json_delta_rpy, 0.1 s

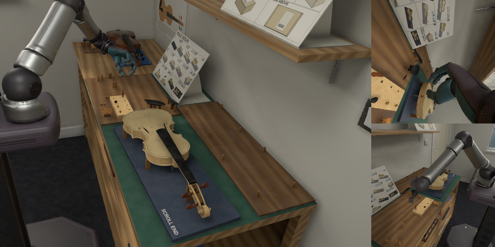R 475 315 182, 2 -72 -69, 98 -11 14, 20, tips 16 29 124, 24 64 125, 7 65 125, -10 40 66, -22 39 59. Base. Camera 159 -1068 775, 36 78 -52, 92 -37 8

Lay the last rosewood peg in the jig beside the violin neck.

{"arm": {"position": {"x": -2.7, "y": 14.9, "z": -17.1}, "rotation": {"roll": -0.5, "pitch": 0.8, "yaw": 1.3}}}
